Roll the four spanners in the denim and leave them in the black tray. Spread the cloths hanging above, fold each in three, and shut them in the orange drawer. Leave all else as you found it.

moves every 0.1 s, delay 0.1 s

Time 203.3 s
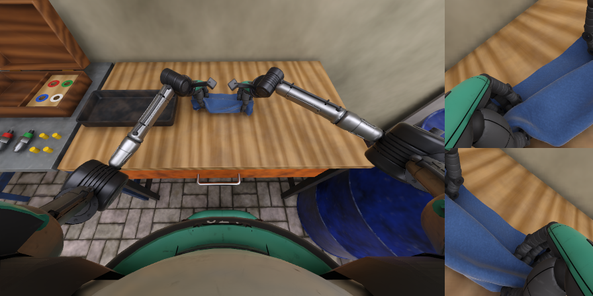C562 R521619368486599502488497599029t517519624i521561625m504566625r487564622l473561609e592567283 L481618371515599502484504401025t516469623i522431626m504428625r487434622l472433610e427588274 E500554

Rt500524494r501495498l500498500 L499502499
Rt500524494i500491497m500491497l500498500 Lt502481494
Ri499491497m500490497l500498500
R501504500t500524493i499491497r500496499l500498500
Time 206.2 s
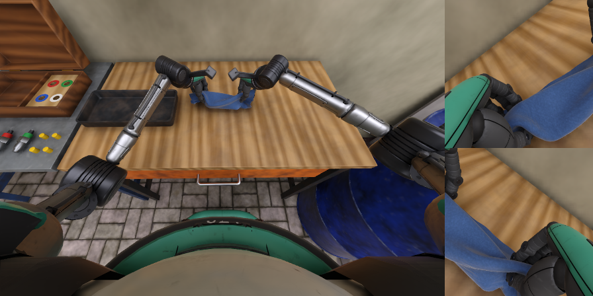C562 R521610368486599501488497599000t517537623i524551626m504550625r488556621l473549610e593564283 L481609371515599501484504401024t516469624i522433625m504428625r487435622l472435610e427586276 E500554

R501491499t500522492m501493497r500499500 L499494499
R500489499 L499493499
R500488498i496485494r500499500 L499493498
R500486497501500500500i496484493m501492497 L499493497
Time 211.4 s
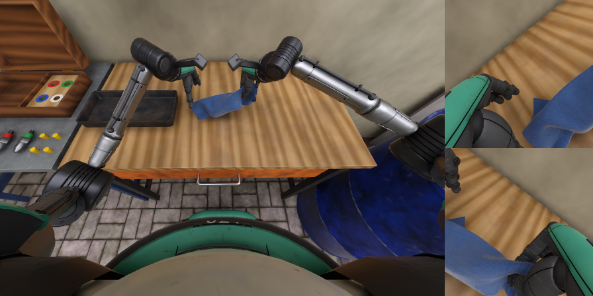C562 R519595357485599503487495599000t514536624i517550625m505548626r488550621l473549610e598560281 L475595360511599502485504401096t515510624i521397625m504396625r488395622l472397603e420586273 E500554

R502508501 L494502500
R501507501 L494502501500500502500
R501508501 L494501501
R501508502 L494501501500500502500
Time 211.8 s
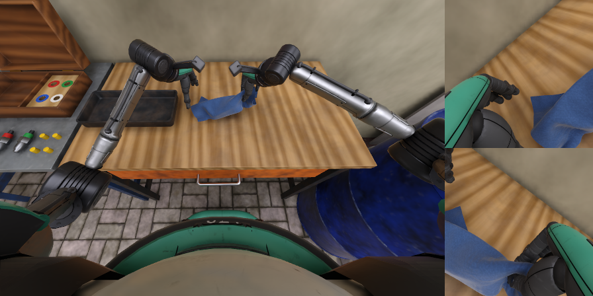C562 R520599357485599503487495599000t514536624i517550625m505548626r488550621l473549610e599562280 L472595360508600503485504401096t515510624i521397625m504396625r488395622l472397603e419586273 E500554

R502508502 L494502500
R502507502 L494503500500500502500
R502507503500500499500 L493503500501500502500
R501507504 L493503501501500502500
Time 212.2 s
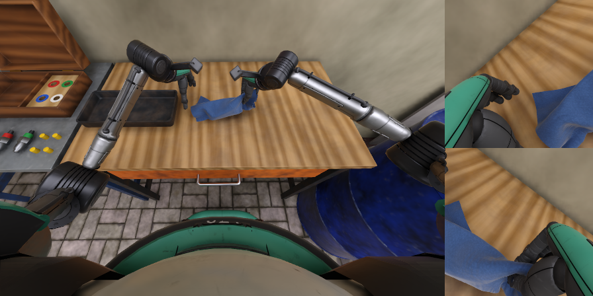C562 R521603358485599502487496599000t514536624i517550625m505548626r488550621l473549610e598563280 L470596360506600503485504401096t515510624i521397625m504396625r488395622l472397603e418586272 E500554

R502507504 L493503501500500502500
R502507504 L494504501500500502500
R502507504 L494504501500500502500
R502507504 L495504500500500502500
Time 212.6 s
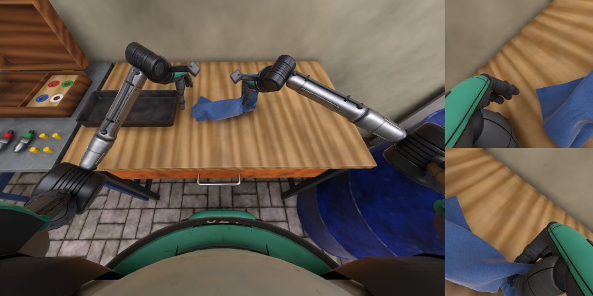C562 R522606360486599502487496599000t514536624i517550625m505548626r488550621l473549610e598564280 L467598361503600504485504401096t515510624i521397625m504396625r488395622l472397603e416585272 E500554

R502507504e500499502 L496503500
R501507505 L497504500501500501500
R501506506 L497504501
R501505506 L497503501
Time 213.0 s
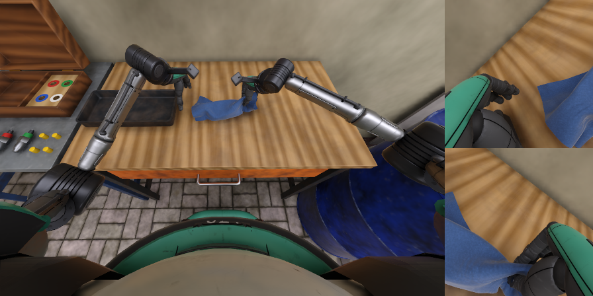C562 R523609362486599502487496599000t514536624i517550625m505548626r488550621l473549610e597564280 L465599361501600504485504401096t515510624i521397625m504396625r488395622l472397603e415585271 E500554

R502506505 L497503500
R501506505 L498503500
R501505505 L499502500
R501504505 L500501501
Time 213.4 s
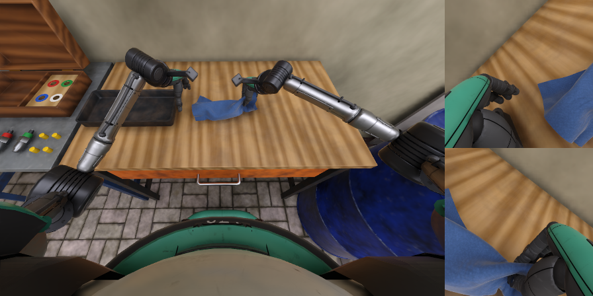C562 R523612364486599502487496599000t514536624i517550625m505548626r488550621l473549610e596564281 L464601362501600504485504401096t515510624i521397625m504396625r488395622l472397603e415586270 E500554

R501503504 L500501500
R501502502 L500501500
hold
hold
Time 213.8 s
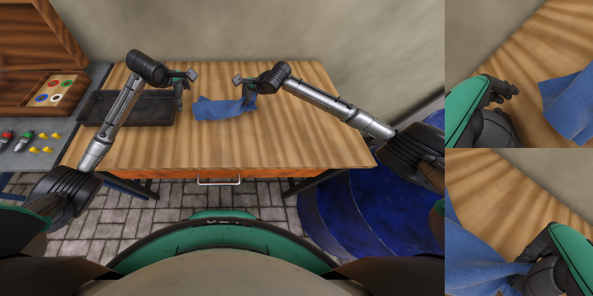C562 R523613366486599502487496599000t514536624i517550625m505548626r488550621l473549610e595565281 L464602362501600504485505401096t515510624i521397625m504396625r488395622l472397603e415586270 E500554

hold
hold
L503501499500499500500
L507502499499497499500
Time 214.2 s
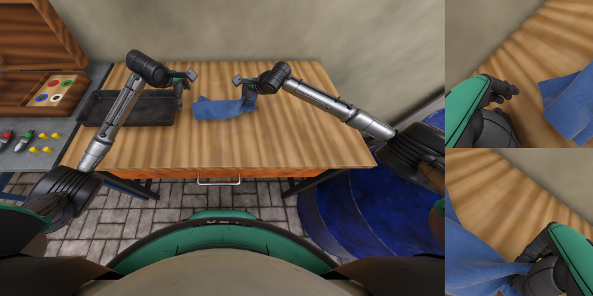C562 R523613366486599502487496599000t514536624i517550625m505548626r488550621l473549610e595565281 L464602362501600504485505401096t515510624i521397625m504396625r488395622l472397603e415586270 E500554

L510503498499496498500
L511504498500495497500
L512507497500494497500
L513509497500493497500
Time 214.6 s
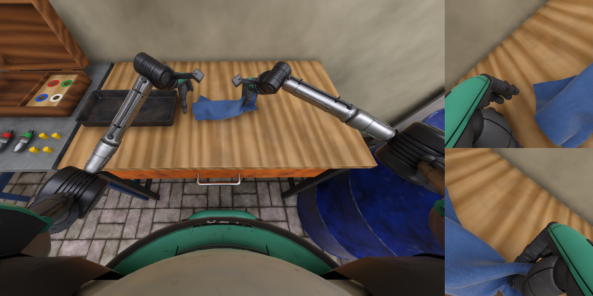C562 R523613366486599502487496599000t514536624i517550625m505548626r488550621l473549610e595565281 L468603361504600504491504400096t515510624i521397625m504396625r488395622l472397603e417587270 E500554

L511510497499493496500
L509510497499493496500
L506510498500493497500
L506511498500495498500
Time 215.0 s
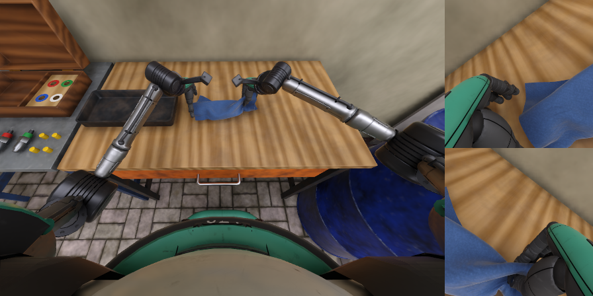C562 R523613366486599502487496599000t514536624i517550625m505548626r488550621l473549610e595565281 L472608360509600503502503400096t515510624i521397625m504396625r488395622l472397603e421590268 E500554

L504512499500497499500
L503513499
L502514499
L501513499
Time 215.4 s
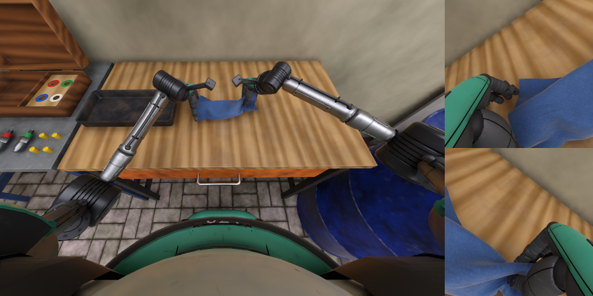C562 R523613366486599502487496599000t514536624i517550625m505548626r488550621l473549610e595565281 L474613359510599504506503400096t515510624i521397625m504396625r488395622l472397603e423592267 E500554

L500510500
L500507500
L500504500
hold
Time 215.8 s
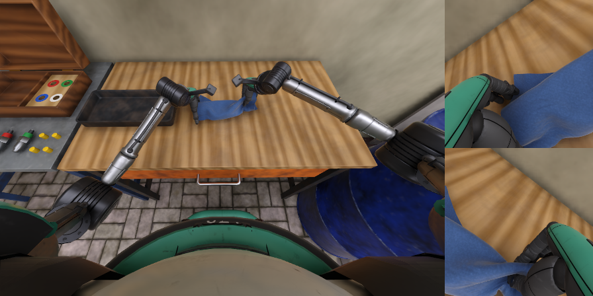C562 R523613366486599502487496599000t514536624i517550625m505548626r488550621l473549610e595565281 L474617359510599504506503400096t515510624i521397625m504396625r488395622l472397603e423592265 E500554

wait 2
L500500500
L500501500
L501502500
hold
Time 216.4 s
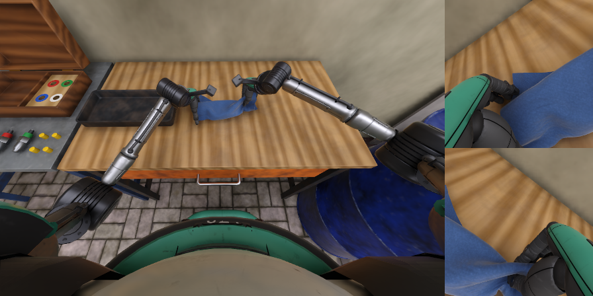C562 R523613366486599502487496599000t514536624i517550625m505548626r488550621l473549610e595565281 L474617359510599504506503400096t515510624i521397625m504396625r488395622l472397603e423593265 E500554

L500501500
L500501500
L500502500
hold
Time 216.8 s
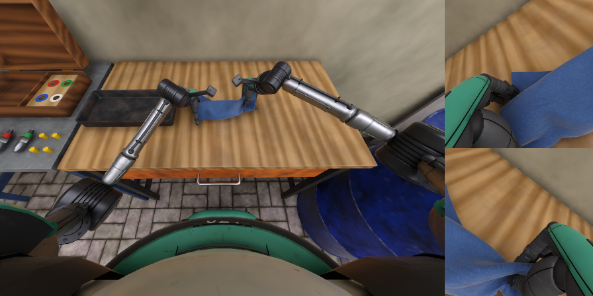C562 R523613366486599502487496599000t514536624i517550625m505548626r488550621l473549610e595565281 L474618360510599504506503400096t515510624i521397625m504396625r488395622l472397603e424593265 E500554

L500502499
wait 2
Lt499500500m499501501
hold
Lt500496500i500504500m500506500r500504500l500503502
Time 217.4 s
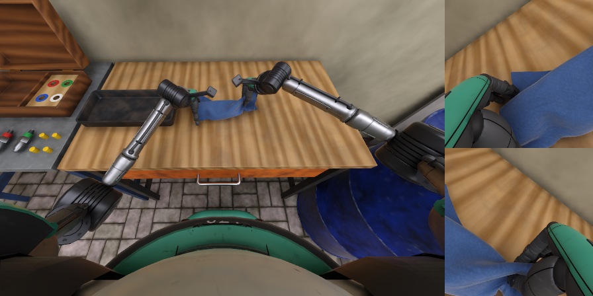C562 R523613366486599502487496599000t514536624i517550625m505548626r488550621l473549610e595565281 L474618360510599504506504400096t515510624i521397625m504395625r488395622l472397603e424593265 E500554

L500502500t500487503i500505501m500504500r500506500l500504502
Lt500474504i500510503m500507501
Lt501467502i500511502m500509501r500503500l500502501
Lt501466500i499512502m500508501
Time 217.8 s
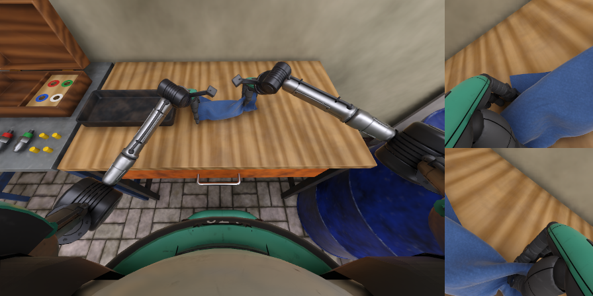C562 R523613366486599502487496599000t514536624i517550625m505548626r488550621l473549610e595565282 L474618360510599504506503400081t515499626i521407628m504401626r488401622l472401605e424593265 E500554

L499503501t502470498i499510501m500506500r500502500l500502501
Lt502478496i500508499m500505499r499503500l500503501
L499503501t502478492i500517495m500520497r499506500l501505502
R500500501 L499501500t501489494i500513496m500517498
